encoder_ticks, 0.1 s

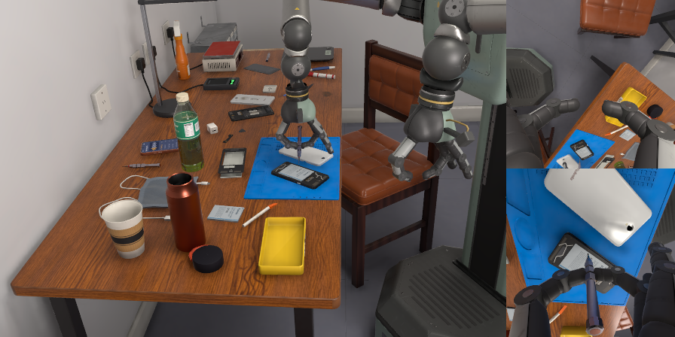R joints 106 42 -114 115 -71 5 3, 477 -196 68, 1 4 -100, -93 37 0, 5, tips 0 -13 129, 23 81 144, 0 10 131, -23 81 144. L joints 137 55 -123 125 -77 15 -25, 473 287 218, 18 1 -98, 98 -2 18, 26, tips 0 23 129, 23 -102 129, 0 -21 131, -23 -102 129. Torso joints 630. Base. Camera 1066 996 770, -30 -81 -49, -92 39 -8
3249,2528,755,3355,1240,2102,2081,5,0,-13,129,23,81,144,0,10,131,-23,81,144,3607,2675,645,3472,1172,2213,1760,26,0,23,129,23,-102,129,0,-21,131,-23,-102,129,630,0,0,2048

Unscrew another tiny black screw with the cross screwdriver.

3253,2521,747,3360,1243,2090,2427,0,0,8,112,23,82,144,0,-23,100,-23,82,144,3606,2676,645,3473,1173,2212,1760,27,0,24,129,23,-102,129,0,-21,131,-23,-102,129,630,0,0,2048
